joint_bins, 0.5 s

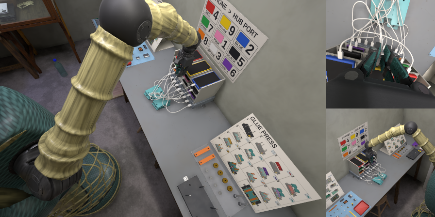R joints 139 3 -2 88 0 -54 25, 822 -256 207, -5 2 -100, 46 89 0, 11. Torso joints 653. Base. Camera 191 -501 943, 44 21 -87, 59 -80 10

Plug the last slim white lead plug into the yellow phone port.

125 129 128 123 127 125 126 0 128 128 128 128
